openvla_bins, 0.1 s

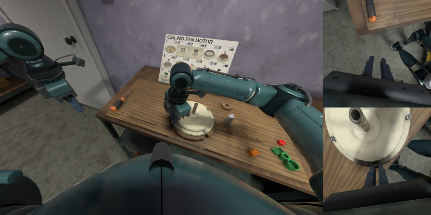R 55 49 465, 0 66 75, 41 68 -61, 10. L -303 -3 390, 0 66 75, 71 53 -47, 20. Base. Head 0 48. Camera 462, 0 -67 -74

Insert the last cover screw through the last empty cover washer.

128 129 129 128 128 128 0 128 128 128 128 128 128 47 128 128 128 128 128
